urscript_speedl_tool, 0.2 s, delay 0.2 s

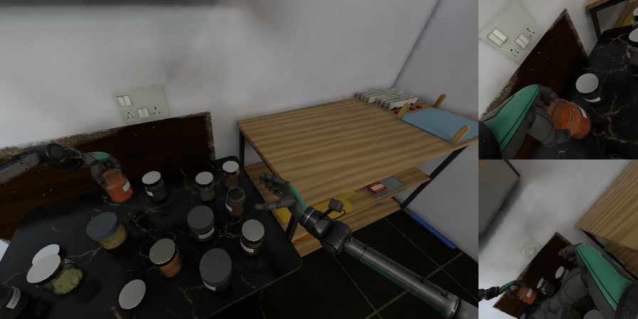R 65 429 351, -98 3 17, 17 -1 98, 96, tips 15 -10 123, 21 106 124, 4 108 124, -13 109 121, -28 104 102. L -475 493 469, 0 100 1, -12 1 -99, 59, tips 15 -11 125, 21 -85 126, 4 -84 126, -13 -77 121, -28 -79 109. Base. Head 0 36. Camera 1335, 0 66 75, 100 0 0

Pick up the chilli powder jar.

speedl(in_tool([0.001, 0.003, 0.002, 0.00, 0.00, 0.00]), a=5) # right
rq_move(0) # right
set_thumb([0.000, 0.000, 0.000]) # right
set_index([0.000, 0.000, 0.000]) # right
set_middle([0.000, 0.000, 0.000]) # right
set_ring([0.000, 0.000, 0.000]) # right
set_little([0.000, 0.000, 0.000]) # right
speedl(in_tool([0.187, -0.007, -0.124, 0.01, 0.02, 0.02]), a=5) # left
rq_move(138) # left
set_thumb([0.000, 0.000, 0.000]) # left
set_index([0.000, 0.000, 0.000]) # left
set_middle([0.000, 0.000, 0.000]) # left
set_ring([0.000, 0.000, 0.000]) # left
set_little([0.000, 0.000, 0.000]) # left
set_base([0.000, 0.000, 0.00])
set_head([0.00, 0.00])
